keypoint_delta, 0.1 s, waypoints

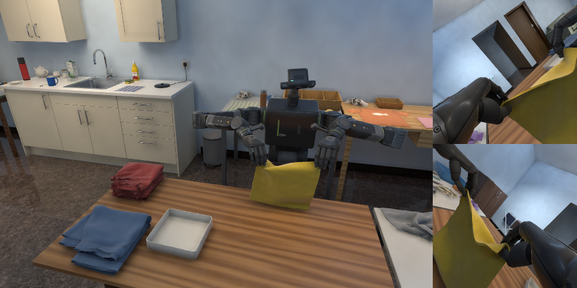R 187 612 1109, 19 86 -47, 31 -51 -80, 0, tips 17 45 122, 21 60 126, 4 55 124, -12 53 122, -27 55 109. L 416 592 1047, -30 86 -41, 51 51 69, 0, tips 18 -41 123, 20 -57 124, 4 -47 125, -13 -47 122, -27 -49 109. Base. Camera 843, -1 42 91, 100 2 0

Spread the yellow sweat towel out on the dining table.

R496517489500498494503491488t501517492i499485494m500497499r500501500l500501500 L499518487496498495493491490t501480491i500511496m501507496r500500500l500500500 B500500500
